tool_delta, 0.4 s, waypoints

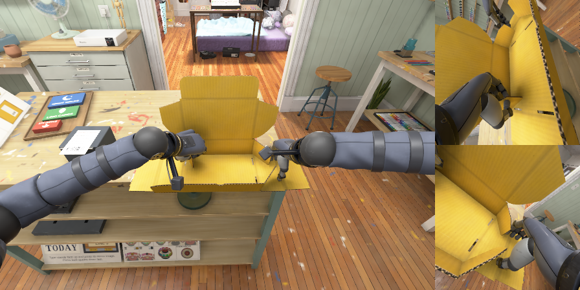R 182 469 424, -1 100 9, -7 -9 99, 60, tips 15 9 125, 21 84 125, 4 85 125, -12 85 122, -27 87 109. L -83 464 462, -19 87 45, -87 6 -49, 0, tips 16 -36 105, 19 -50 107, 7 -45 63, -10 -43 56, -22 -41 51. Base. Head -1 42. Camera 499, 0 67 75, 100 0 0

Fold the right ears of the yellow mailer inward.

R536504503500500500501t500500500i500500500m500500500r500500500l500500500 L508500513499502501500t505476485i505520483m500500501r500500500l500500500 B500500499
